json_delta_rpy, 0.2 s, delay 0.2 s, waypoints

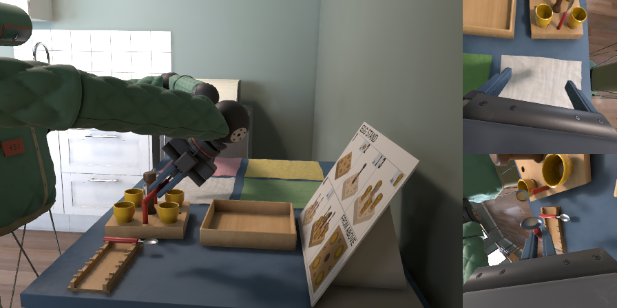R 637 -211 140, -70 -11 -71, 71 5 -70, 11. L 592 182 119, -2 -57 -82, -100 4 0, 109. Base. Camera 976 -1058 419, -20 95 -22, 98 21 2

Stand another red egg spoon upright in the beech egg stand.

{"right": {"position": {"x": 5.5, "y": 21.7, "z": 5.0}, "rotation": {"roll": 11.3, "pitch": 0.7, "yaw": 11.8}, "grip": 0.07}, "left": {"position": {"x": 0.0, "y": 0.2, "z": 0.2}, "rotation": {"roll": 0.0, "pitch": 0.1, "yaw": 0.5}, "grip": 1.00}, "base": {"forward": 0.0, "left": -0.1, "turn_left": -0.1}}
